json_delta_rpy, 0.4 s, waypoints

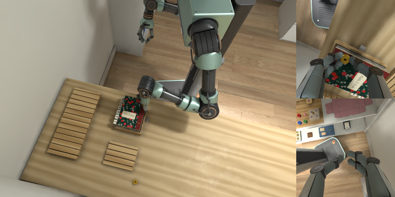R 275 -149 83, 12 38 -92, 91 -42 -6, 8, tips 0 -13 146, 12 12 146, -12 12 147. L 309 299 86, 1 -3 -100, -10 99 -3, 13, tips 0 17 145, 12 -14 146, -12 -14 146. Base. Camera 380 802 1245, -8 -42 -90, -100 7 5

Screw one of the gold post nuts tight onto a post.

{"right": {"position": {"x": 0.3, "y": 0.0, "z": 0.0}, "rotation": {"roll": 0.0, "pitch": 0.1, "yaw": 0.0}, "thumb": {"thumb_x": 0.0, "thumb_y": 0.5, "thumb_z": -0.4}, "index": {"index_x": 0.0, "index_y": 0.1, "index_z": 0.0}, "middle": {"middle_x": 0.0, "middle_y": 0.1, "middle_z": 0.0}}, "left": {"position": {"x": 2.4, "y": -0.8, "z": -1.7}, "rotation": {"roll": -0.1, "pitch": 0.0, "yaw": -51.4}, "grip": 0.00, "thumb": {"thumb_x": 0.0, "thumb_y": -15.2, "thumb_z": -6.3}, "index": {"index_x": 0.0, "index_y": 11.1, "index_z": -4.1}, "middle": {"middle_x": 0.0, "middle_y": 11.1, "middle_z": -4.1}}}
